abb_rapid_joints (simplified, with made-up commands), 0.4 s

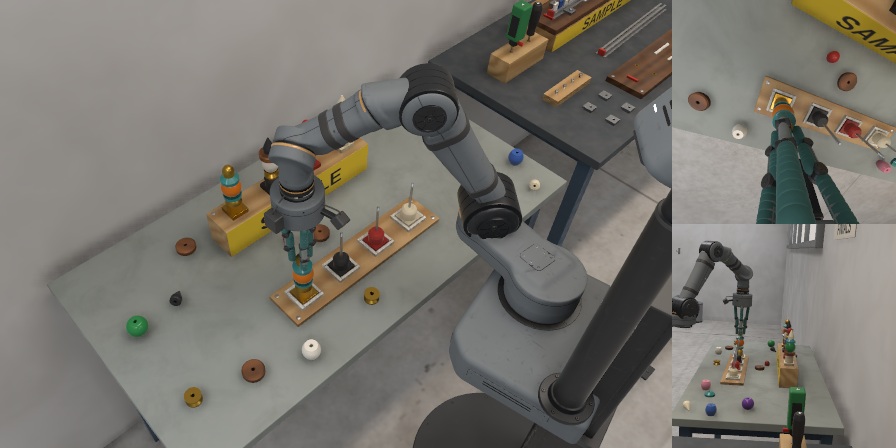R joints 18 -54 23 102 -17 65 -34, 497 161 999, 0 1 -100, 78 -62 0, 25. Torso joints 768. Base. Camera -16 763 2027, 38 -53 -76, -82 -58 0
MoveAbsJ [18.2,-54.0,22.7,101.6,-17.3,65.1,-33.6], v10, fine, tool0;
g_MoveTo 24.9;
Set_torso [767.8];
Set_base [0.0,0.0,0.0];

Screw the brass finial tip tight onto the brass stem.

MoveAbsJ [15.9,-50.8,22.0,102.7,-17.2,65.0,14.4], v40, fine, tool0;
g_MoveTo 19.4;
Set_base [0.0,-0.1,0.0];
